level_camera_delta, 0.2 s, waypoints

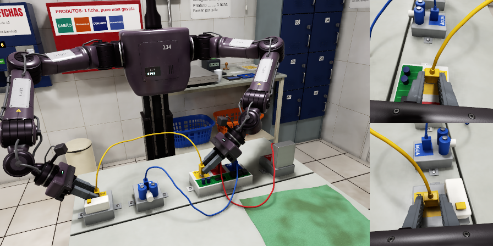R -290 461 602, 73 65 20, 28 -3 -96, 26. L 43 456 709, -74 63 -24, -30 0 95, 21. Base. Camera 520, -2 39 92, 100 5 0

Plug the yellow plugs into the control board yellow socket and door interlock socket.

R500502500500500500500 L501503500500500501479 B500500500
